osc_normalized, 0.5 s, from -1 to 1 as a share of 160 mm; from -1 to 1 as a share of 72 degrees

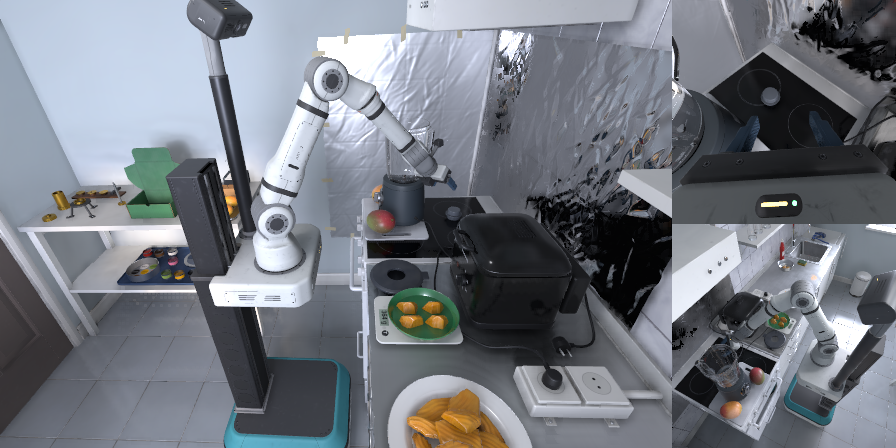R 611 293 192, 56 45 -70, 71 -70 12, 72. Base. Camera 331 -857 736, -9 85 -52, 100 7 -5

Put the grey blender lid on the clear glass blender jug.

[0.362, 0.402, -0.581, 0.042, 0.057, 0.141, -0.32, 0.000, 0.000, 0.000]
